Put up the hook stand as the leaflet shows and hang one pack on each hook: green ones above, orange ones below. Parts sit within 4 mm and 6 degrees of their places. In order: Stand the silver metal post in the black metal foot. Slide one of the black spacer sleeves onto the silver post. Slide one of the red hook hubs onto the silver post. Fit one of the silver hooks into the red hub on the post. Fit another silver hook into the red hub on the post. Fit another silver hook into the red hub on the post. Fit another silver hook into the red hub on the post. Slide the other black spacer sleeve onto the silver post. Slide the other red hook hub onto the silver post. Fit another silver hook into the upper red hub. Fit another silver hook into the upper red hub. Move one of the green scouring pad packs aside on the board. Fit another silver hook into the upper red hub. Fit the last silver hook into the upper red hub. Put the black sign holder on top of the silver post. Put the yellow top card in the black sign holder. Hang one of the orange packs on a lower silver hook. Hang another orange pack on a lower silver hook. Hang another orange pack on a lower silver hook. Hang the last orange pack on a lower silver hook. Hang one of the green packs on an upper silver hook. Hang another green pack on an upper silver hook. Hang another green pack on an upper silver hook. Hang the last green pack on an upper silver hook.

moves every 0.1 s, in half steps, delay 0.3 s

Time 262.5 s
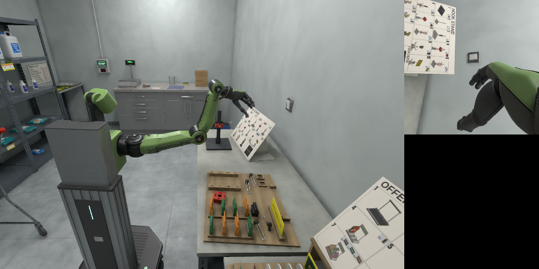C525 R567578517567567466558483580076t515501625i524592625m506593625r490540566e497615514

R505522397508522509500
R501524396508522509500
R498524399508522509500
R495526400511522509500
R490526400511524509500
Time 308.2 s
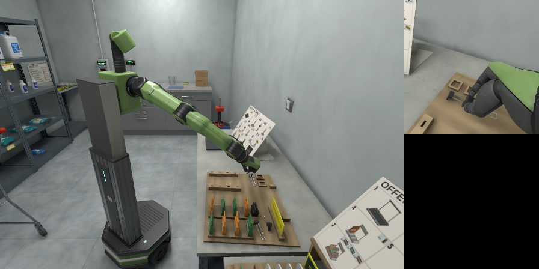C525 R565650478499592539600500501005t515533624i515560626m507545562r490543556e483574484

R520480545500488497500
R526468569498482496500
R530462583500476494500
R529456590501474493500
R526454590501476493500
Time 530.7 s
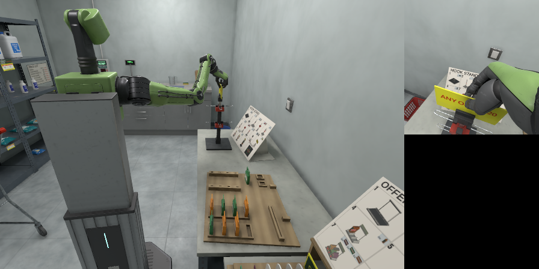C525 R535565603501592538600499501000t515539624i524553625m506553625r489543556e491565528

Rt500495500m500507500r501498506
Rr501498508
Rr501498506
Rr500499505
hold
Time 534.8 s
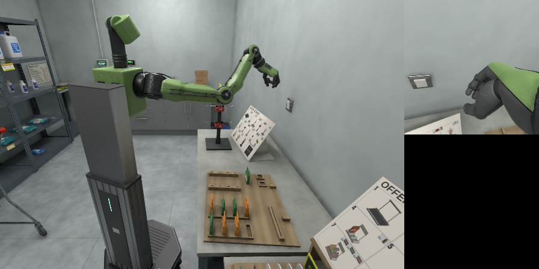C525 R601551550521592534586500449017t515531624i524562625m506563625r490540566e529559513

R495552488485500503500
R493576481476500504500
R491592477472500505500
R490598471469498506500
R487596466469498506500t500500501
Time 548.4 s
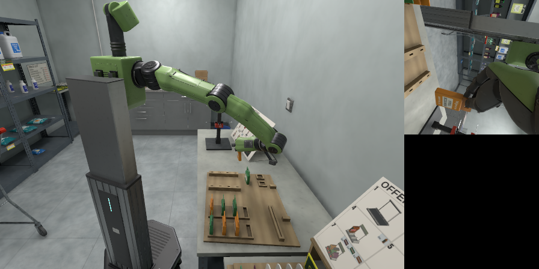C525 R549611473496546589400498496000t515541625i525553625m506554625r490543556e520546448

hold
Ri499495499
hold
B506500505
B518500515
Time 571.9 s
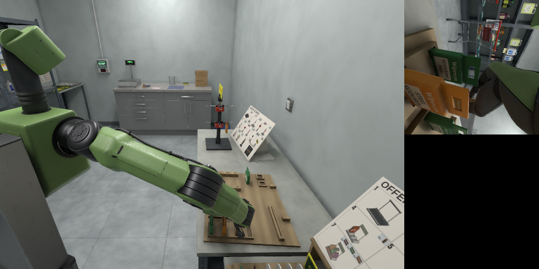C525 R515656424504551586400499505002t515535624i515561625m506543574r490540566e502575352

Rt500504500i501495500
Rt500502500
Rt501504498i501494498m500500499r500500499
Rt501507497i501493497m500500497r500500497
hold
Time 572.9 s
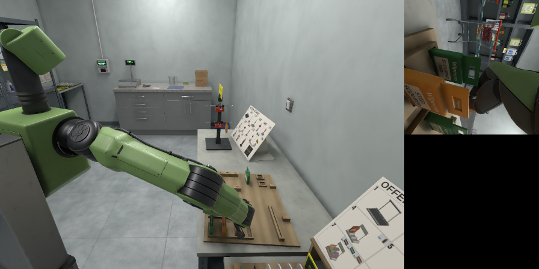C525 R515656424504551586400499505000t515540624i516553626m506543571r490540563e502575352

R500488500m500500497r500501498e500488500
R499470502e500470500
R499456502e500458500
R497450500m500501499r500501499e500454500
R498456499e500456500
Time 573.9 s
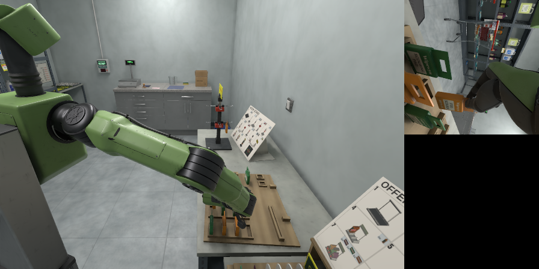C525 R515643424504551586400500505000t515540625i517553626m506544565r490542558e502563352

hold
R500496500
R499484502502496504500
R500468503505490509500
R503450503507484514500
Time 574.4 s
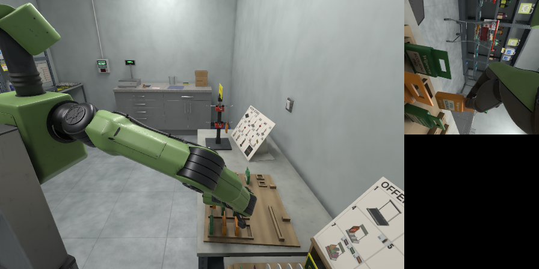C525 R515643424504551586400499505000t515540625i517553626m506544565r490542558e502563352

R504442501507482516500
R503450500506484515500
R501464498505488509500
R501480498
hold
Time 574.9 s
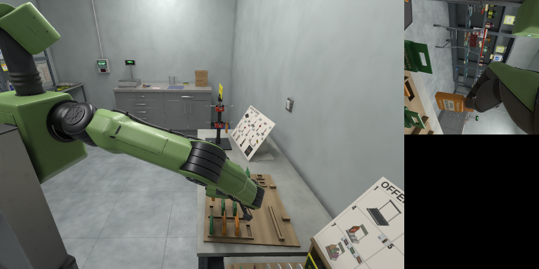C525 R515632424489546588401489494000t515540625i517553626m506544565r490542558e504560355

R497498500500500500500
Rt502509497r500501499
hold
B505500506
B512500518
B521501531
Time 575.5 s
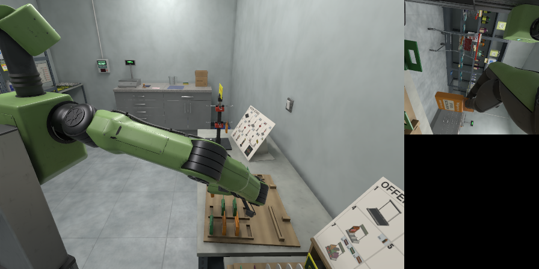C525 R515629424484544588402486489000t515540625i517553626m506544565r490542558e504560356

B529501543
R499500510 B537502552
B544502562
R496498505 B548503569
B551503574
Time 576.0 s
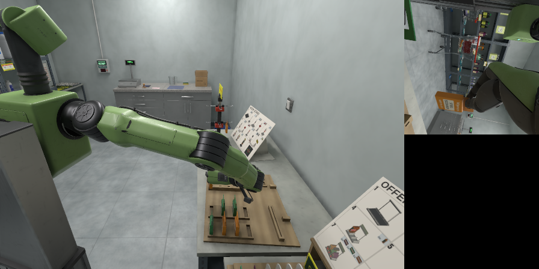C525 R514629443477544587403486481000t515541625i517553626m506544565r490543557e509560374

B554504577
B554504576
B553504575
B550504571
B546503565
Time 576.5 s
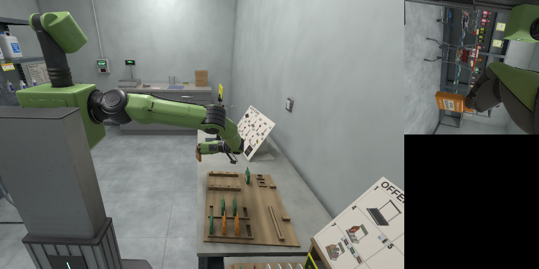C525 R499629502455544578411486457000t515541625i517553626m506544565r490543557e512560434

Rt503508497 B541502556
B534502547
B526501538
R502498494 B518501526
B510501513
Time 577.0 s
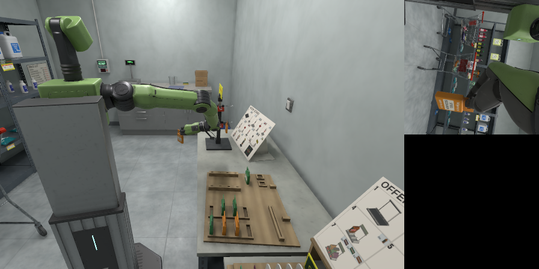C525 R469629554437545563425486435000t515540625i517553626m506544565r490543557e499560492

R505498494
hold
hold
R498500499
hold
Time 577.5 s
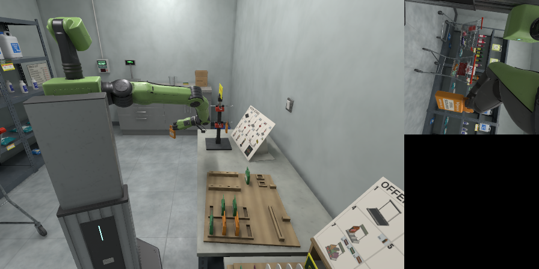C525 R457629569432545558431486429000t516540624i517553626m506544565r490543557e492560510

hold
hold
B500500500
R500504500
R499516502e500518500
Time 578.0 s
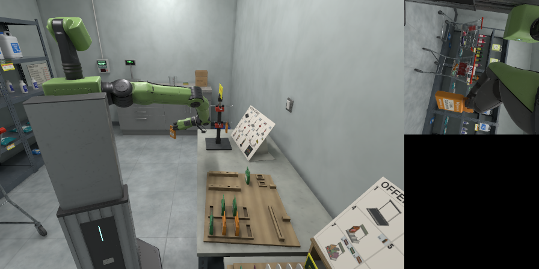C525 R457629569432544558431486429000t516540624i517553626m506544565r490543557e492560510

R500534500e500534500
R500548500e500544500
R502554501e501546498
R499554502e501546498
R499548502e500544500
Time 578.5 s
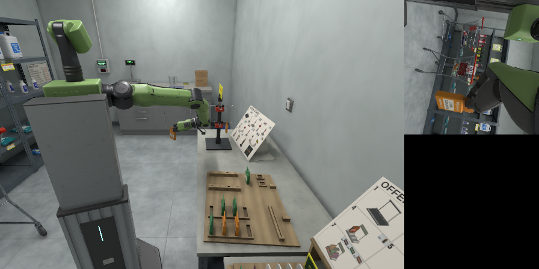C525 R457632569432545558431486429000t516540624i517553626m506544565r490543557e492564509

R499546502e500544500
R500544503e500544500
R500538503e499542502
R502524501e500530503
R500508500
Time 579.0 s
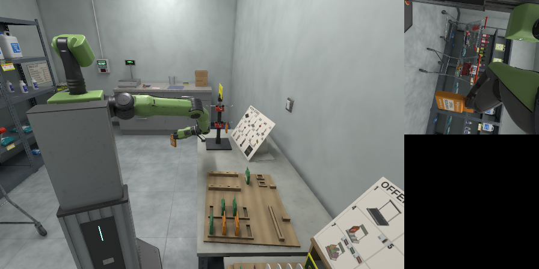C525 R457646568433545559430487430000t516540624i517553626m506544565r490543557e492576509

hold
hold
hold
hold
R500474503498492506500
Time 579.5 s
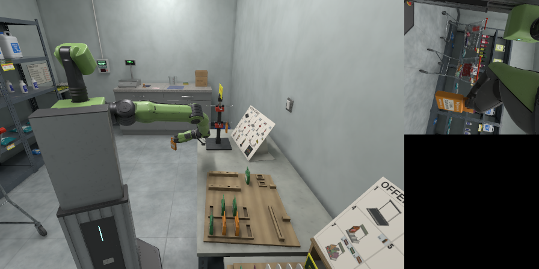C525 R457651569432544558431486429000t516540624i517553626m506544565r490543557e492583510

R500446506497486513500
R504434511498486514500
R506438521501492511500
R507462542509506502500
R507490560515522494500
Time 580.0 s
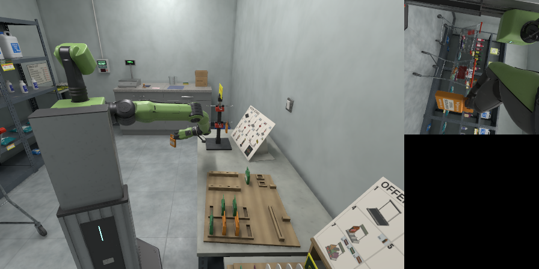C525 R457644569426541553436481425000t516540624i517553626m506544565r490543557e492581511

R510502569518530491500
R516504571518532491500
R522502570516534493500
R525498570516534493500
R529496568516534493500
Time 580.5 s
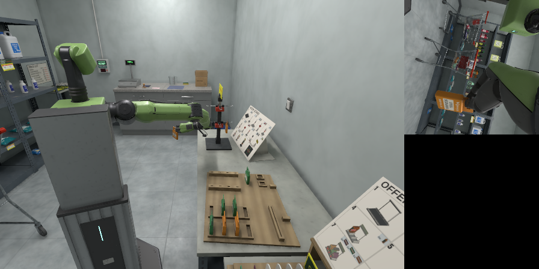C525 R460637584435536567426490433000t516540624i517553626m506544565r490543557e492582512

R532496568515534494500
R533492567515536494500
R536488566514536496500
R537484565514536496500
R539486562513538497500
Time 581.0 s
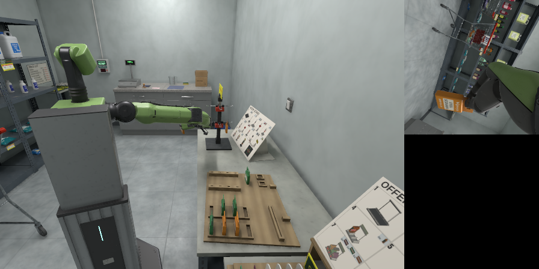C525 R468636603461529587409503458000t516540624i517553626m506544565r490543557e491586511

R543484557511538499500
R546486554511536499500
R548484551510536501500
R550482550509538502500
R549482544509538502500
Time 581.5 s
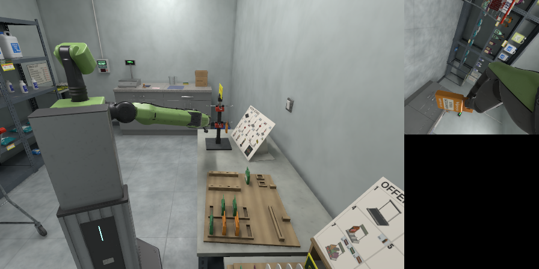C525 R480631619493519598401508491000t516540624i517553626m506544565r490543557e490591510

R549486538507538504500
R549486535506538505500
R548486533506538505500
R549486528505538507500
R550488524505536507500
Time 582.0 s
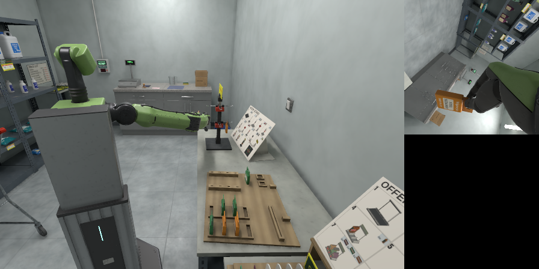C525 R497626632529512595404505529000t516540624i517553626m506544565r490543557e488597512

R549488520504536508500
R546492517502536510500
R544492513502536510500
R541494511499536510500
R539496507498536512500
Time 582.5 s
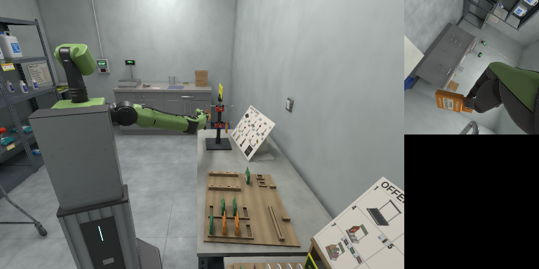C525 R510623637555512582417497556000t516540624i517553626m506544565r490543557e486601515

R536498504500534513500
R533500501498534514500
R528502500497534516500
R523504498497534516500
R521504497494532516500
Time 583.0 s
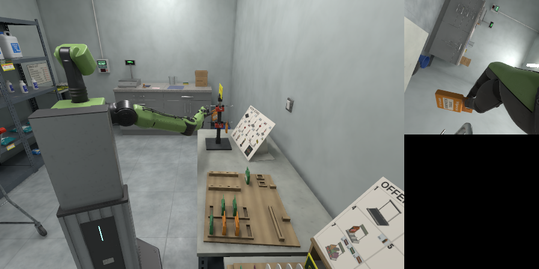C525 R522622638577520560441490580000t516540624i517553626m506544565r490543557e482605519

R516508493493532518500
R511510491495530519500
R503510490493530520500
R501508490492528519500
R496508492491522516500
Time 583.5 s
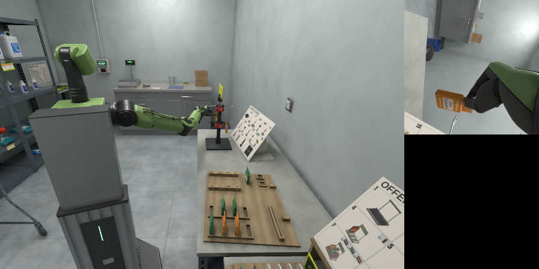C525 R528625635587535533470487594000t516540624i517553626m506544565r490543557e477608525

R495504493495516512500
R497502495498508506500
R500498497499502502500
hold
hold
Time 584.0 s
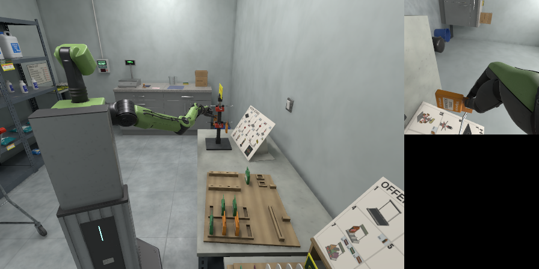C525 R528628632586550513491489599000t516540624i517553626m506544565r490543557e471608532

R499502492500498497500
R498502480500498494500
R501502474
R501504474500502497500
R499504476
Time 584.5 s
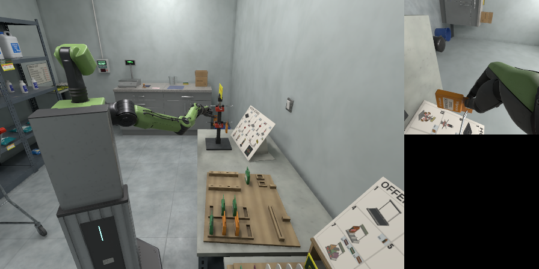C525 R528628631587549513491490599000t516540624i517553626m506544565r490543557e472608531

R501504477500502500500
R501504477500504500500
R499502476
R499502476498502499500t501508498
R498504477498502499500
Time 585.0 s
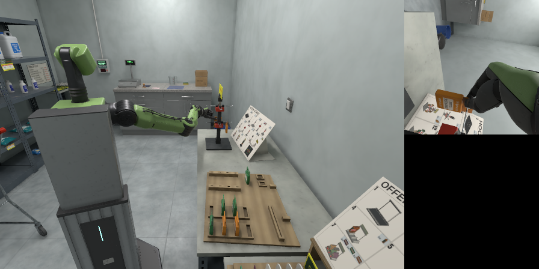C525 R528629624588546511492490599000t516540624i517553626m506544565r490543557e478607523

R499502486500502500500
hold
hold
hold
hold
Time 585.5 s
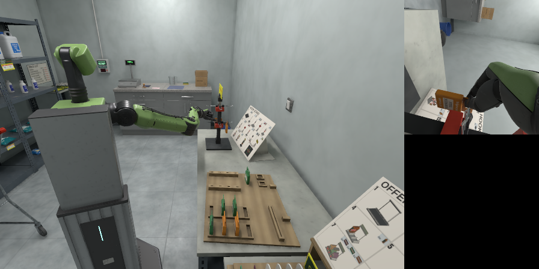C525 R528630619589545510495490599000t516540625i517553626m506544565r490543557e483604518

R498500499
Rt501504499i500495499
Rt501500500i500499500
Rt500498500i500501500
Rt500497500i500504500
Rt500497500i499507501
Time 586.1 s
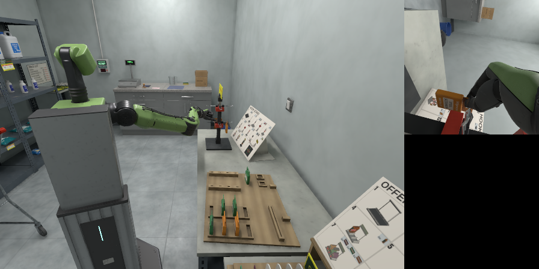C525 R528630619589545509495490599000t516540625i517553626m506544565r490543557e483604518

Rt500493499i499513500m500500502r500499502
Rt499493499i498512499m500499505r500499505
Rt499495499i499507498m500500506r500499505
Ri499502499m500501504r500499505
Rm500501503r500499504
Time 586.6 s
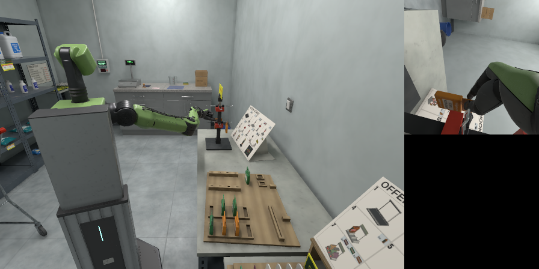C525 R528630619589545509495490599003t516534625i516559627m506544566r490542558e483604518

Rm500500502r500499503
Ri500499500r500499502
R496496499t500501500m500500502
R487492500m500500502
R476488498
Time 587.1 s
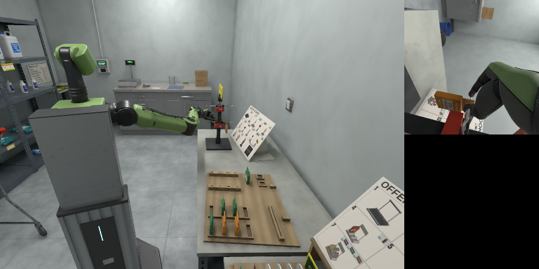C525 R528630619589545509495490599009t515530624i515564625m506544572r490541565e483604518

R466486497m500499501
R460482495500500500500
R457480495
R463482495
R471486497
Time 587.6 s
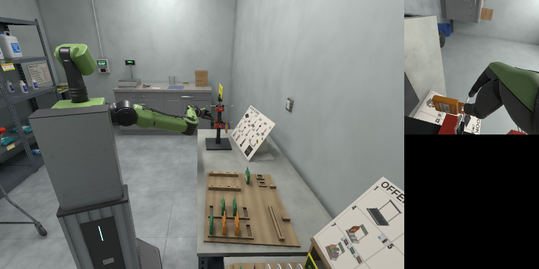C525 R522627619589545510495489599007t515531624i516563625m507544574r490540566e483603517

R484492497
R494496498
R498498499
hold
hold
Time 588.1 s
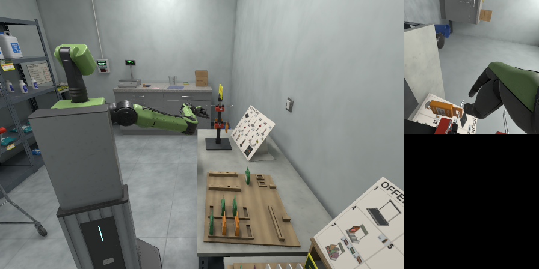C525 R514624618589545509495489599007t515531624i516563625m507543574r490540566e484603517

R486486486498504499500t500497500i500502500
R470472470498510496500
R458460454498512493500
R449454442498516490500
R446452434499516489500
R445456428501516490500
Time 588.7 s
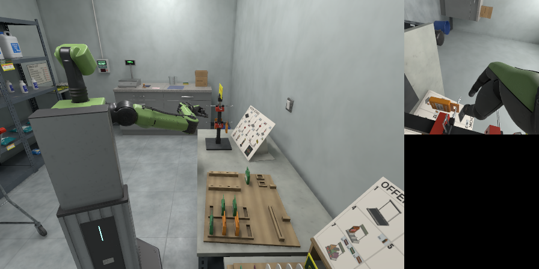C525 R510620614590543505499490599010t515529624i516564625m507543574r490540566e485601516

R445458422501516490500
R448462419501516490500
R458470431499514492500
R474480450500510494500
R491492474
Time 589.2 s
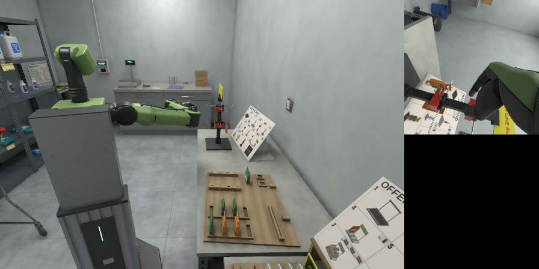C525 R495608595594533493512489599011t515528624i516565625m507543574r490540566e489591515

R499498492
hold
R501498498500500500500
hold
hold
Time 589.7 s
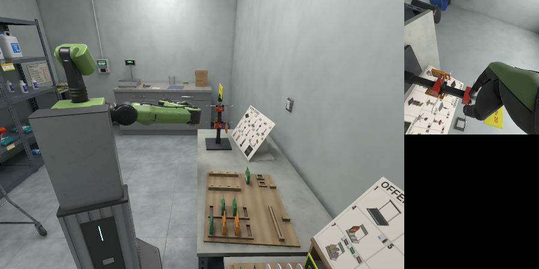C525 R490604586595530487517488598011t515528624i516565625m507543574r490540566e490587515

B499500494
B498500485
R501500498500500500500 B497500473
R503500497 B497500463
B496500453
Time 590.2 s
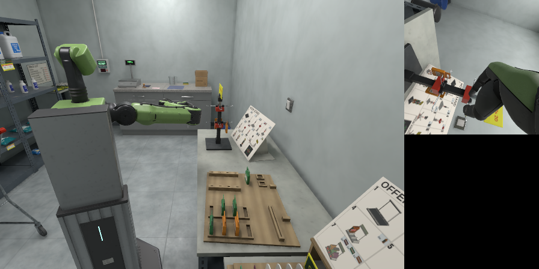C525 R492604585594530486518488598011t515528624i516565625m507543574r490540566e490587514

B494500445
R500500497 B493500437
B493500430
R500498497500500500500 B492501425
B492501423
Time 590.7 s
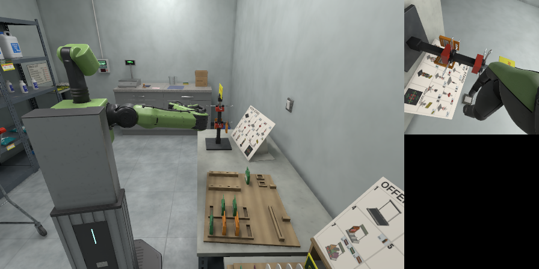C525 R513604562591530470534488593011t515528624i516565625m507543574r490540566e499587495

B492501421
R498500499 B492501421
B492501422
B492501426
B492501429
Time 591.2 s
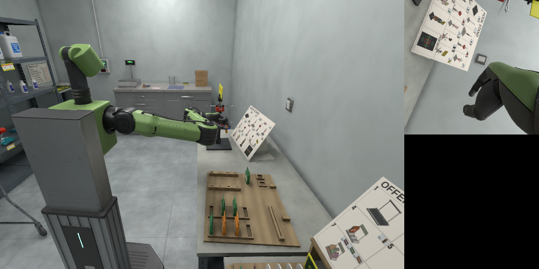C525 R541604514578529446560488580011t515528624i516565625m507543574r490540566e507587456

B493500436
B494500443
B495500451
B496500460
B497500470
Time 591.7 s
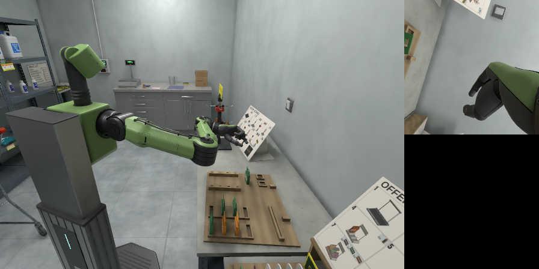C525 R553604465561530427578488561011t515528624i516565625m507543574r490540566e505587416

R500498503 B498500481
B499500491
hold
hold
hold
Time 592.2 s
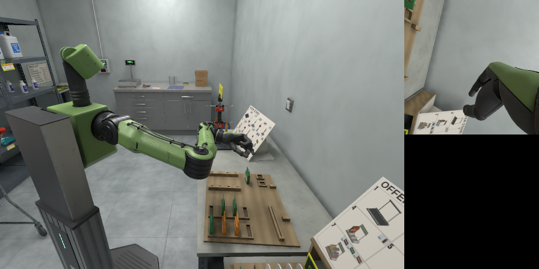C525 R554604443553530420585488552011t515528624i516565625m507543574r490540566e500587397

R500492500e500492500
R500478500e500480500
R499464502e500466500
R497452500e500460500
R498446499e502456501
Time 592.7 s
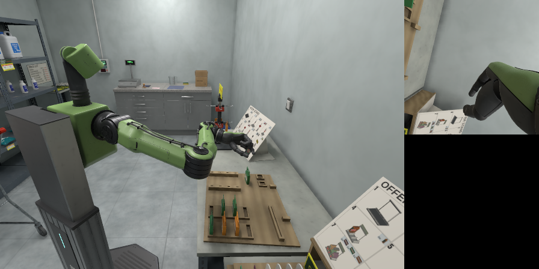C525 R554603443552530420585489552011t515528624i516565625m507543574r490540566e500587397

R500450500e500456500
R500456500e500456500
R500458497e500456500
R500456497e500454500
R498454499e500454500
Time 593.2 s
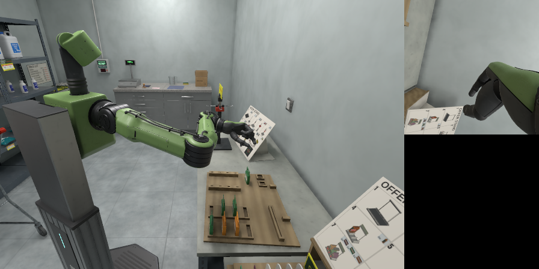C525 R554590443552530420585488551011t515528624i516565625m507543574r490540566e500576397

R500460500e500456500
R500472500e500460497
R500486500e498478499
hold
hold
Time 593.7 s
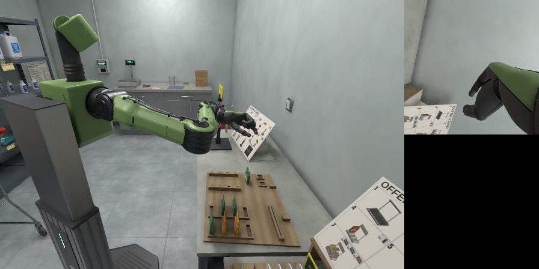C525 R554579443552529420585488551011t515528624i516565625m507543574r490540566e500564397

R501522493505506504500
R502546486510510506500
R502568478515514507500
R501582474518518510500
R499590473517520511500
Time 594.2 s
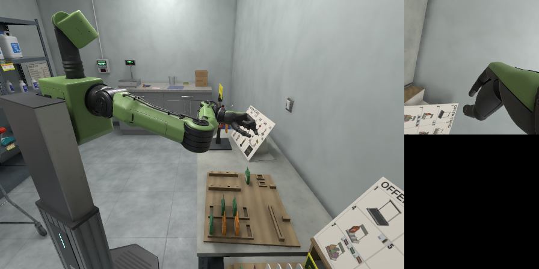C525 R554581442550532419587489549011t515528624i516565625m507543574r490540566e499562397

R496590473517520511500
R493588474516520509500
R491586474516520509500
R486586473514520509500
R481588473512520510500
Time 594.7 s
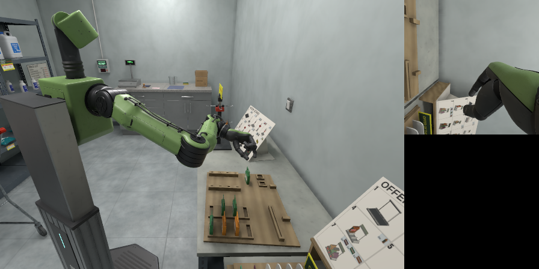C525 R553605435532549419595491531011t515528624i516565625m507543574r490540566e495575396

R475586474511522509500
R471588473512522507500
R466586472510522506500
R466580472509520508500
R471562478506516505500
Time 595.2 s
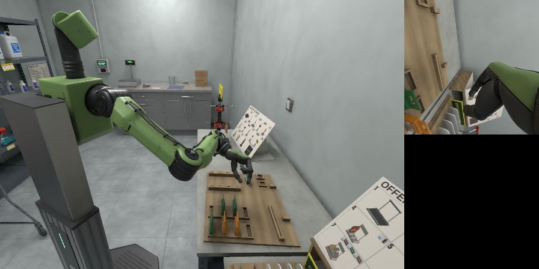C525 R547629427511560421599496511011t515528624i516565625m507543574r490540566e489588396

R479542485505512504500
R490522494
hold
hold
hold
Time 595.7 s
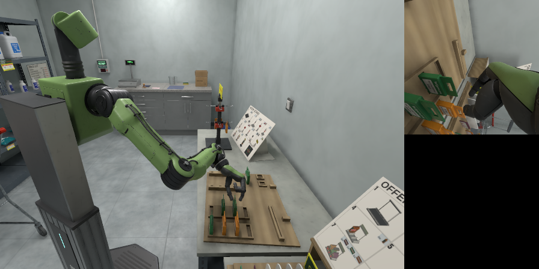C525 R540646421496565424600501496011t515528624i516565625m507543574r490540566e482597396

R501506493
R503514481498500499500
R500522472498502499500
R499526467498502499500
R499524467
R499520473498500499500
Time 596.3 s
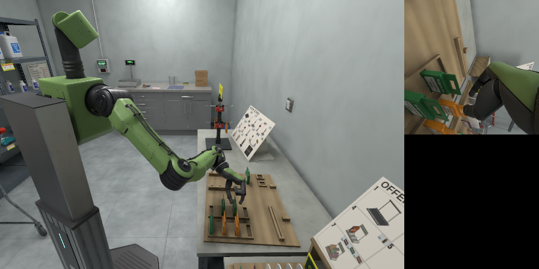C525 R540648418496565424600500496011t515528624i516565625m507543574r490540566e482597395

R498516480
R497512485
R499510486
R501508490
R500506494
